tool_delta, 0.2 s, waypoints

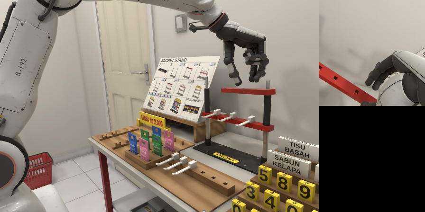R 286 100 774, 13 99 -8, 96 -11 25, 38, tips 21 37 177, 34 96 178, 9 96 178, -14 57 93, -30 55 85. Base. Camera 376, -1 22 97, 100 7 0

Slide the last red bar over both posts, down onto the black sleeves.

R500501511500500500500t500500500m500500500r500500500l500500500
